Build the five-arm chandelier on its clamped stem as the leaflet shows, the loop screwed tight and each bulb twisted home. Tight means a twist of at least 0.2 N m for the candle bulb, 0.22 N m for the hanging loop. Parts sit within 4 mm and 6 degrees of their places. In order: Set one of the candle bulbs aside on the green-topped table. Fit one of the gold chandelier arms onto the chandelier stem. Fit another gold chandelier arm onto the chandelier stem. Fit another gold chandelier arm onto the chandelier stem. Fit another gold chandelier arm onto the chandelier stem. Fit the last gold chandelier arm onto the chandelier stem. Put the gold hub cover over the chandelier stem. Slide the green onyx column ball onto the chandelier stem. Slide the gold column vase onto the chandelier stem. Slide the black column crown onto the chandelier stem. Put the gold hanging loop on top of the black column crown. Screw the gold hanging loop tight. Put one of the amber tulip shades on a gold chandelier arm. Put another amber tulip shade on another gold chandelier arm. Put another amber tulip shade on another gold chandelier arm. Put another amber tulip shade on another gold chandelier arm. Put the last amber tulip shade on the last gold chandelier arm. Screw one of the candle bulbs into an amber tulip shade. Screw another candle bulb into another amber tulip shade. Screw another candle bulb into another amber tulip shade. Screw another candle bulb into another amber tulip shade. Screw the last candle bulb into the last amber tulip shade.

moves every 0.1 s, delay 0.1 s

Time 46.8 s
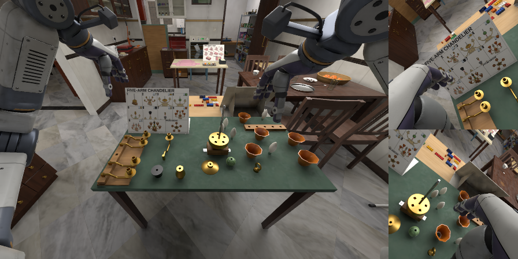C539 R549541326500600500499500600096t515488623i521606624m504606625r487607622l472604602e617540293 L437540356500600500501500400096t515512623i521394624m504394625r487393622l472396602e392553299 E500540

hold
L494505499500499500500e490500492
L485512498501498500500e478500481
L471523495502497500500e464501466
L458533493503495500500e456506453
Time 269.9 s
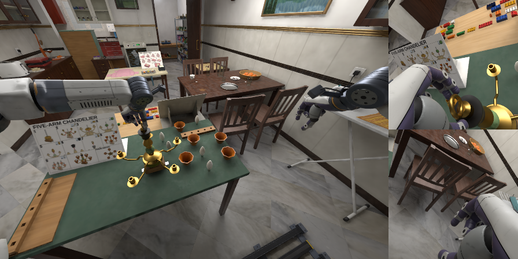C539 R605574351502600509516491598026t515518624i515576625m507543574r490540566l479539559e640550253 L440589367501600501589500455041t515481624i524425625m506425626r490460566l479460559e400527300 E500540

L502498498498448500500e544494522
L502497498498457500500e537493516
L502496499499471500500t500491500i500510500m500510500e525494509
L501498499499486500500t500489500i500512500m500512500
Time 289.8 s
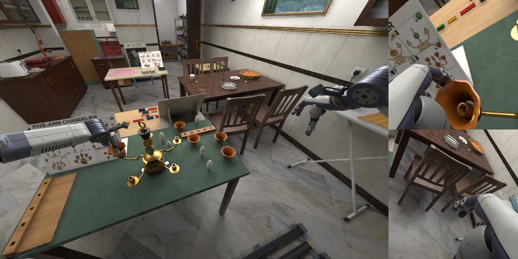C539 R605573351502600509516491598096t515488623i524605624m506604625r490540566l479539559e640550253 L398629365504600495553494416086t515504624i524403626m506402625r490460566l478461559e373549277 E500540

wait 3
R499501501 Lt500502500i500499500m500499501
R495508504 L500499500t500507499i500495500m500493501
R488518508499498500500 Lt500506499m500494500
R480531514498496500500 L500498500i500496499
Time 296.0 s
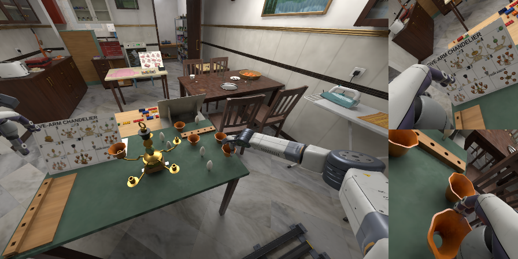C539 R555651386500600500485500599074t514503624i524594625m506589625r490540560l479540554e607576299 L363574327496600507551509414096t515510624i524399626m506396625r490460566l478461559e360559226 E500540

R500497500
Re499495503
Ri500490501r499501498l500501499
hold
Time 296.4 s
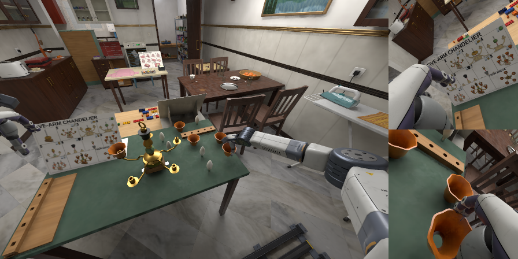C539 R555650386500600500485500599074t514503624i524594625m506589625r490540558l479540552e607574299 L363574327496600507551508414096t515510624i524399626m506396625r490460566l478461559e360559226 E500540

R498499499
R491494496500498500500r500502499l500501499
R482487491500496500500
R468478484500493500500
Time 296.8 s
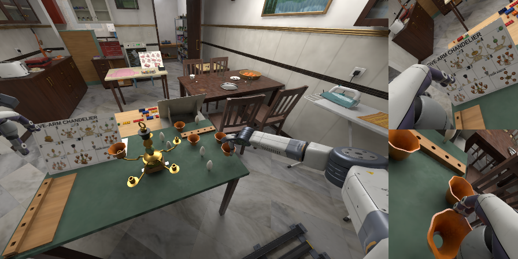C539 R552649384500600500483500599074t514503624i524594625m506589625r490542556l478541551e607574299 L363574327496600507551508414096t515510624i524399626m506396625r490460566l478461559e360559226 E500540

R459472478500491500500
R454469475500489500500
R453468475500489500500
R453469475500489500500e490487510
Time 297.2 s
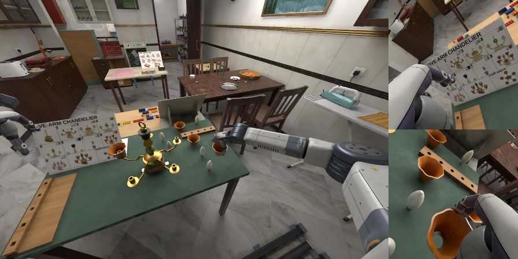C539 R533636374500600501468499595074t514503624i524594625m506589625r490543556l478542551e606570301 L363574327496600507551509414096t515510624i524399626m506396625r490460566l478461559e360559227 E500540

R453468476500489501500e489483511
R454469476499489501500
R453468475499489500500
R453469475500489500500t502514501
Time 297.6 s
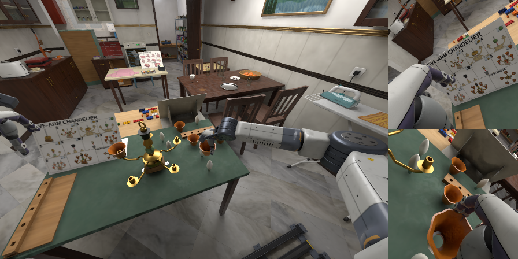C539 R513622363499600501454499589074t514503624i524594625m506589625r490543556l478542551e600564306 L363574327496600507551508414096t515510624i524399626m506396625r490460566l478461559e360559227 E500540

R453471475500489500500
R453480475500490500500
R452489475500490500500e469495514
R450503474500489501500e467500513
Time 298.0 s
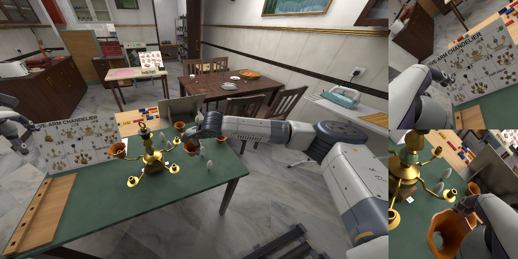C539 R496614354500600501442499582074t514502625i524594625m506589625r490543556l478542551e593561310 L363574327496600507551509414096t515510624i524399626m506396625r490460566l478461559e360559227 E500540

R452512475500490501500
R461515479500492501500
R473511486500494500500
R487506493
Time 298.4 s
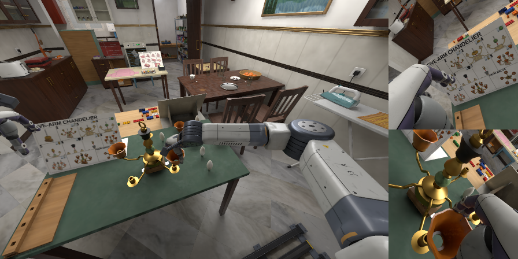C539 R477618344499600501431499572074t515502625i524594625m506589625r490543556l478542551e577564315 L363574327496600507551508414096t515510624i524399626m506396625r490460566l478461559e360559226 E500540

R496502498
hold
hold
R501503500498500501500
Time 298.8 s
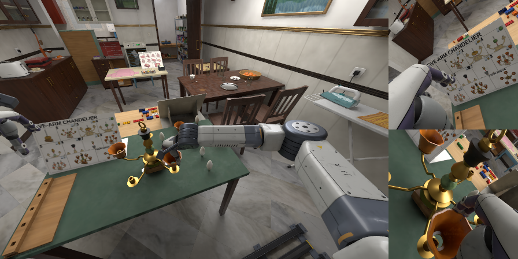C539 R475619343499600501431499572074t515502625i524594625m506589625r490543556l478542551e576564316 L363574327496600507551509414096t515510624i524399626m506396625r490460566l478461559e360559226 E500540

R502506501497500500500
R502508501498500500500
R501508501
R500506500
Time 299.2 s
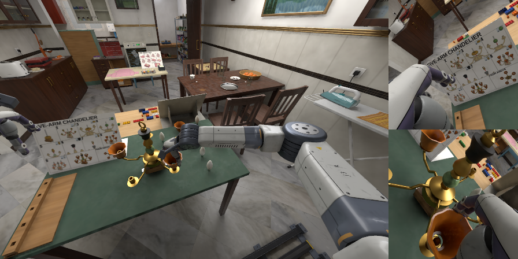C539 R476622344499600498431500572074t515502625i524594625m506589625r490543556l478542551e576566315 L363574327496600507551508414096t515510624i524399626m506396625r490460566l478461559e360559226 E500540

R500504500
hold
Rt502514500i498490501
hold
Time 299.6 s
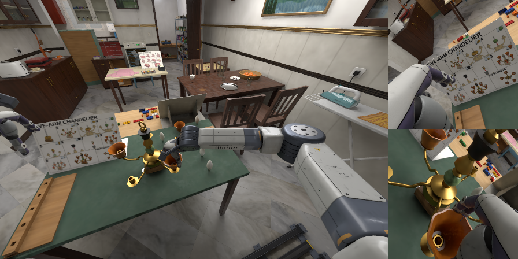C539 R476623344499600498431500572074t515502625i524594625m506589625r490543556l478542551e576567315 L363574327496600507551508414096t515510624i524399626m506396625r490460566l478461559e360559226 E500540

hold
R500503500
R500507500
R500511500
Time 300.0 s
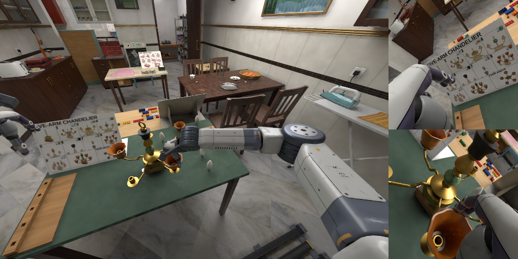C539 R476624344499600498431500572074t515503624i523594625m506589625r490543556l478542551e576567315 L363574327496600507551508414096t515510624i524399626m506396625r490460566l478461559e360559227 E500540

R500513500
R500511500
R499507500t500510500i500492501m500498500
Rt500503500i500497500m500499500
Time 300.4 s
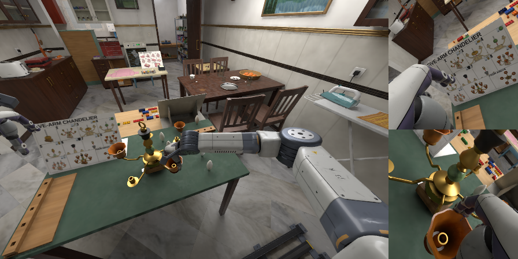C539 R476629344499600498431500572074t515503624i524594625m506589625r490543556l478542551e576570315 L363574327496600507551508414096t515510624i524399626m506396625r490460566l478461559e360559226 E500540

Rt500499500i500501500m500501500
Rt500497500i500503500m500503500
Rt500496500i500505500m500506500
Rt500494500i500505500m500509500r500499502l500499504
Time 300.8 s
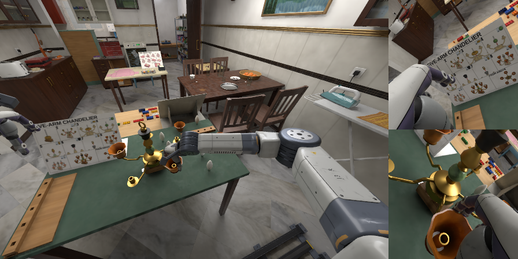C539 R476629344499600498431500572079t515499624i524597625m506591625r490543556l478542551e576570315 L363574327496600507551508414096t515510624i524399626m506396625r490460566l478461559e360559227 E500540

Rt500496501i500501501m500506500r500498506l500499503
Rt500498500r500500505l501498506
Rt500501500r500499503l500500503
Ri500499500r500500502l500500503
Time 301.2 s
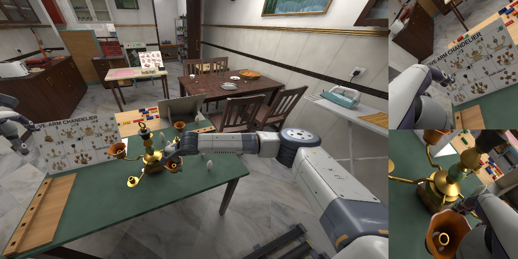C539 R476629344499600498431500572088t515495624i524599625m506598625r490541562l478540556e576570315 L363574327496600507551508414096t515510624i524399626m506396625r490460566l478461559e360559226 E500540

Ri500499500r500500502l500500502
Rr500500502
Rr500500502
Rr500500502l501500501
Rt500494499i500505500m500506500r500500502
R500499500i500504500r500499501l500499501e500495501
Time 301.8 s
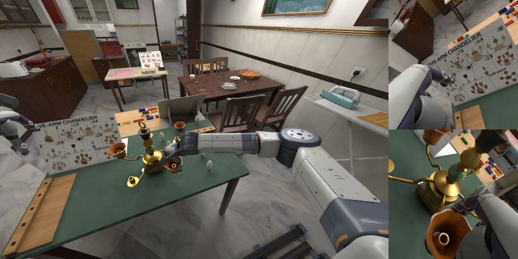C539 R476629344499600498431500572088t515495624i524599625m506598625r490541565l479540559e576570315 L363574327496600507551508414096t515510624i524399626m506396625r490460566l478461559e360559226 E500540

Ri500504499m500505500
R500498500
R500496500
R501491501i500503499l501500500
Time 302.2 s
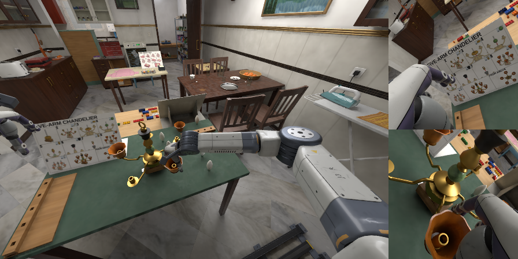C539 R476628344498600498431500572096t515490623i524601626m506604625r490540566l478539560e576569315 L363574327496600507551508414096t515510624i524399626m506396625r490460566l478461559e360559227 E500540

R501484501
R500467500
R500453500
R500453500
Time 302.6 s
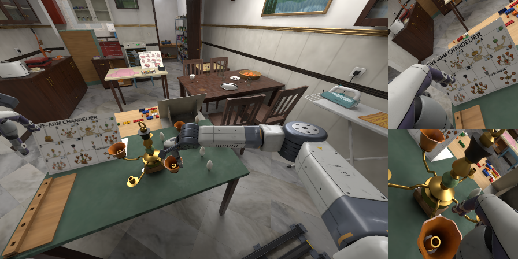C539 R476615344498600498431500572096t515490623i524602626m506604625r490540566l479539560e577562316 L363574327496600507551508414096t515510624i524399626m506396625r490460566l478461559e360559226 E500540

R500464500e501478501
R500481500e499486501 Le500502499
hold
R500501500
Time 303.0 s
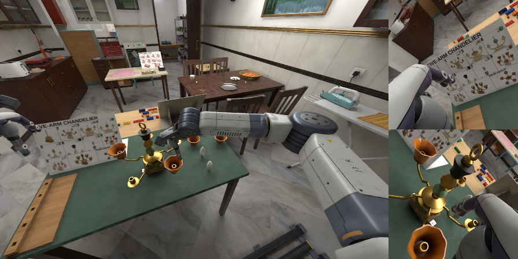C539 R476606344499600498431500572096t515490623i524602626m506604625r490540566l479539560e577556316 L363574327496600508551509414096t515510624i524399626m506396625r490460566l478461559e360560227 E500540

hold
hold
B500499504
B501497510
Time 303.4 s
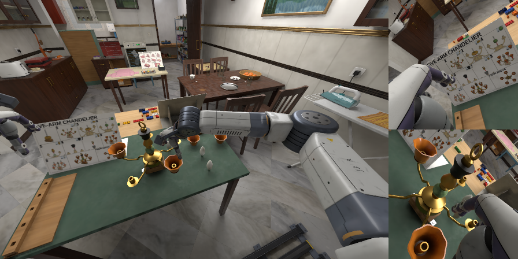C539 R476605344499600498431500572096t515490623i524602626m506604625r490540566l479539560e577556316 L363574327496600507551508414096t515510624i524399626m506396625r490460566l478461559e360560227 E500540

B502495518
B503492526
L500500500 B503490533
B504487540
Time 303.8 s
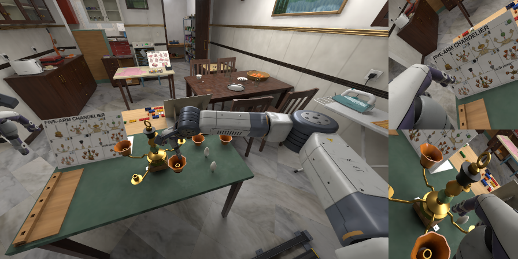C539 R476606344499600498431500572096t515490623i524602626m506604625r490540566l479539560e577556316 L363574327496600507551508414096t515510624i524399626m506396625r490460566l478461559e360560226 E500540

B504485546
B504482552
B504480558
B504477564
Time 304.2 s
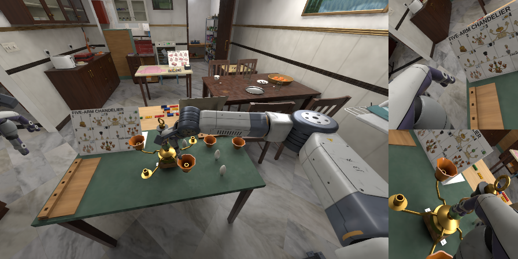C539 R476606344499600498431500572096t515490623i524602626m506604625r490540566l479539560e578556314 L363574327496600508551509414096t515510624i524399626m506396625r490460566l478461559e360560230 E500540

B503475568
B502473572
B500471576
B498469579
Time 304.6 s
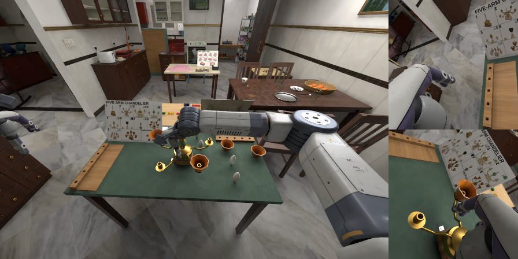C540 R476606344499600498431501572096t515490623i524602625m506604625r490540566l479539560e577556316 L363574326496600507551508414096t515510624i524399626m506396625r490460566l478461559e360560226 E500540

B497468581
B495467583
B493467584
B491468583
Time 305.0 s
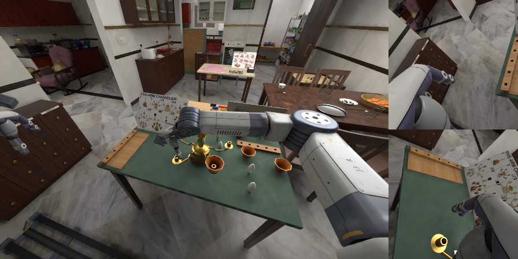C539 R476606344499600498431501572096t515490623i524602625m506604625r490540566l479539560e577556316 L363574327496600508551509414096t515510624i524399626m506396625r490460566l478461559e360560226 E500540

B488469584
B486470583
B486472579
B485474577
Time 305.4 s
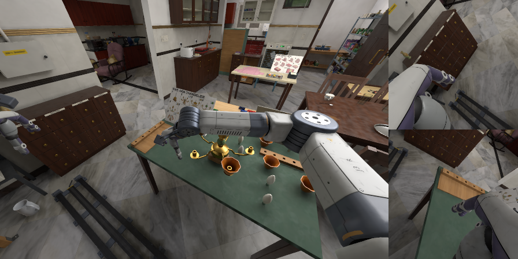C539 R476605344499600498430500572096t515490623i524602625m506604625r490540566l479539560e577556316 L363574327496600508551509414096t515510624i524399626m506396625r490460566l478461559e361560227 E500540

B483476575
B483479570
B484482567
B485484562
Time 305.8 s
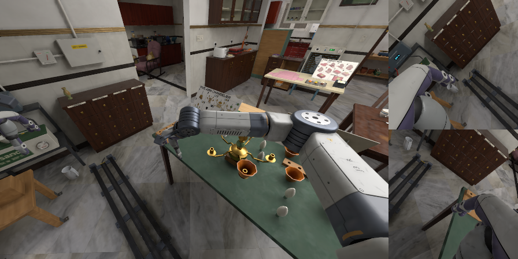C539 R476605344499600498430500572096t515490623i524602625m506604625r490540566l479539560e577556316 L363574327496600508551509414096t515510624i524399626m506396625r490460566l478461559e360560227 E500540

B486486556
B487489550
B488492544
B490493537
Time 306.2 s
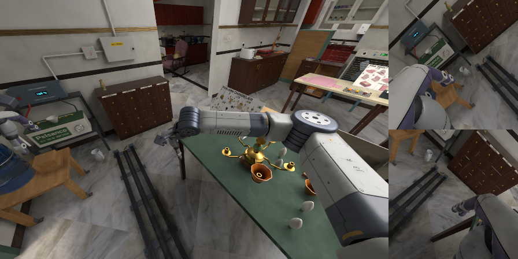C539 R476606344499600498431500572096t515490623i524602625m506604625r490540566l479539560e576556316 L363574327496600508551509414096t515510624i524399626m506396625r490460566l478461559e360560226 E500540

B492494530
B494496523
B496497516
B498499507
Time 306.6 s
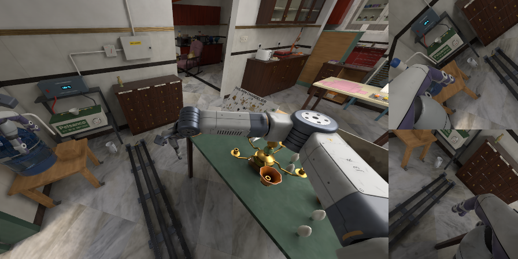C539 R476605344499600498431500572096t515490623i524602625m506604625r490540566l479539560e577556316 L363574327496600508551509414096t515510624i524399626m506396625r490460566l478461559e360560227 E500540

hold
hold
hold
hold
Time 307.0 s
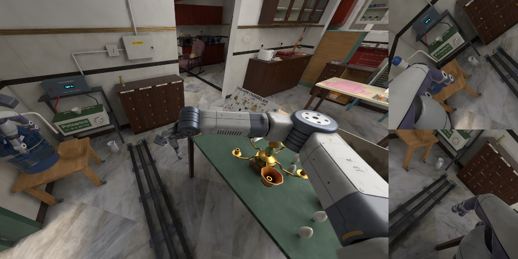C539 R476606344499600498431500572096t515490623i524602625m506604625r490540566l479539560e577556316 L363574327496600507551508414096t515510624i524399626m506396625r490460566l478461559e360560226 E500540

hold
hold
hold
hold
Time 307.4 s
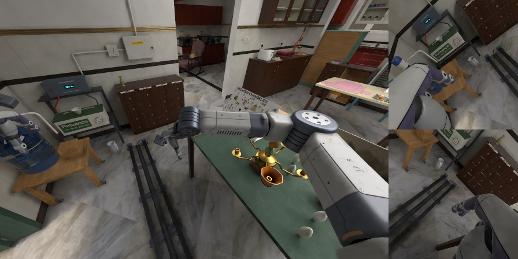C539 R476606344499600498431500572096t515490623i524602625m506604625r490540566l479539560e577556316 L363574327496600507551508414096t515510624i524399626m506396625r490460566l478461559e360560227 E500540

hold
R500502500 L500502500
R500508500e500508500 L500508500e500508500
R500516500e500517500 L500517500e500517500
R500524500e500523500 L500524500e500522499
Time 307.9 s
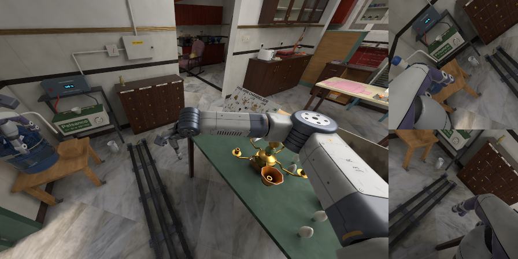C539 R476606344499600498431500572096t515490623i524602625m506604625r490540566l479539560e577555316 L363574327496600507551509414096t515510624i524399626m506396625r490460566l478461559e360559227 E500540

R500526501e500524500 L500526501e500522498
R500526500e500524500 L500525500e500523499
R500523500e500523500 L500522500e500523500
R500521500e500522500 L500521500e500523500
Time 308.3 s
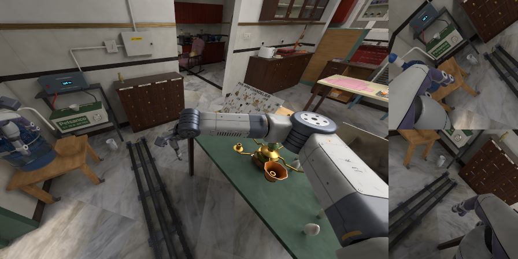C539 R476607344499600498431500572096t515490623i524602625m506604625r490540566l479539560e577557316 L363575327496600507551508414096t515510624i524399626m506396625r490460566l478461559e360560226 E500540

R500520500e500521500 L500521500e500521500
R500520500e500520500 L500521500e500520500
R500520500e500520500 L500520500e500520500
R500516500e500518500 L500516500e500520502
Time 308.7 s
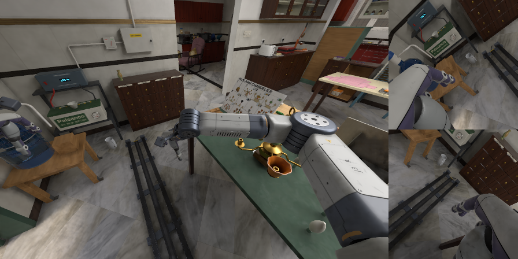C539 R476607344499600498431500572096t515490623i524602625m506604625r490540566l479539560e577557316 L363576327496600507551508414096t515510624i524399626m506396625r490460566l478461559e360560226 E500540

R500508500e500511500 L500508500e500513502
hold
hold
hold
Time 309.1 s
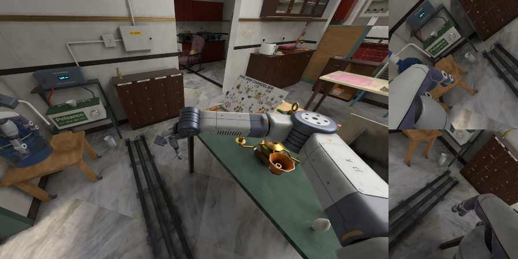C539 R476606344499600498431500572096t515490623i524602625m506604625r490540566l479539560e577557316 L363574327496600507551509414096t515510624i524399626m506396625r490460566l478461559e360560227 E500540

hold
R512499498500504500500t500499500i500502499m500501500
R527497496500509500500t500498500i500504499m500502500
R545494494500514500500
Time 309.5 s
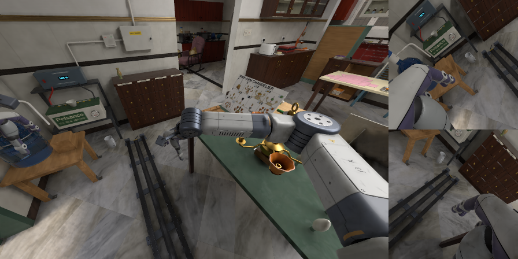C539 R481606343498600498435500576096t515489623i524602626m506605625r490540566l479539560e582557315 L363575327496600507551508414096t515510624i524399626m506396625r490460566l478461559e361560226 E500540

R557493491500518500500e544492484
R562492491500520500500
R563492491500520499500
R562492491500520499500
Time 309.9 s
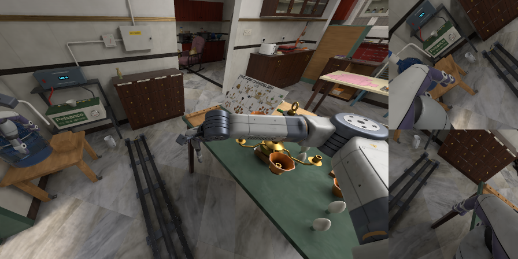C539 R506602340498600500458499591096t515488623i524604625m506606625r490540566l479539560e601554306 L363574327496600507551508414096t515510624i524399626m506396625r490460566l478461559e360560227 E500540

R562493490499520499500e542494470
R562493490499520499500e540493467
R563493490499520499500e539494463
R563493491500520499500e537497460
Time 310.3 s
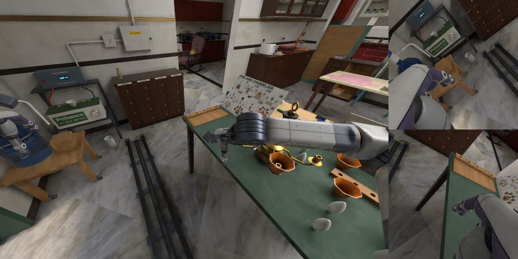C539 R533598336498600500487500599096t515488623i524604625m506606625r490540566l479539560e619551292 L363573327496600507551508414096t515510624i524399626m506396625r490460566l478461559e360560227 E500540

R563492491500520499500e535498457
R563492491499520499500e532498455
R563493490499521500500e528500453
R562492491500520500500e523499452
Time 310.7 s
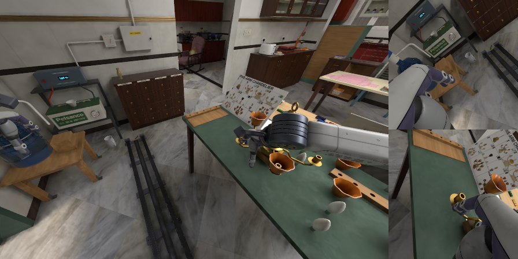C539 R559595332498600500517500599096t515488623i524604625m506606625r490540566l479539560e633552273 L363574327496600508551509414096t515510624i524399626m506396625r490460566l478461559e360560227 E500540

R562492491500520499500
R562492491499520499500
R561492491499520499500
R563494490500520499500
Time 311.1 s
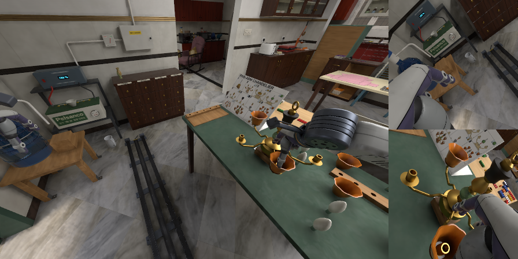C539 R586591328498600500544500590096t515488623i524604625m506606625r490540566l479539560e640552253 L363573327496600507551509414096t515510624i524399626m506396625r490460566l478461559e360560227 E500540

R562496490500520499500
R560501491500520499500
R558506492500521499500
R557514492499521500500
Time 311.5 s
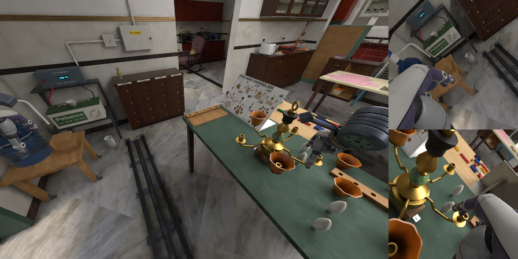C539 R612591324499600501569500572096t515488623i524604625m506606625r490540566l479539560e643553237 L363573327496600508551509414096t515510624i524399626m506396625r490460566l478461559e360560227 E500540

R554521492499520500500
R552528493500520499500
R550534493500520499500
R549537493500520499500
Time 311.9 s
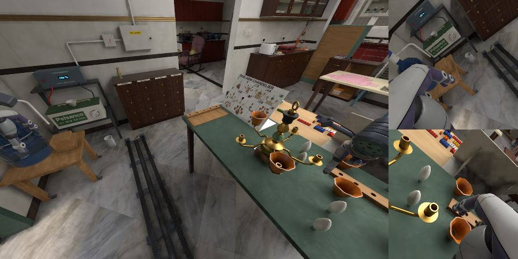C539 R634602321499600500587501549096t515488623i524604625m506606625r490540566l479539560e643554230 L363573327496600507551509414096t515510624i524399626m506396625r490460566l478461559e360560227 E500540

R549539493500520499500
R549540492500520499500
R547539492500519499500
R538531494500516500500
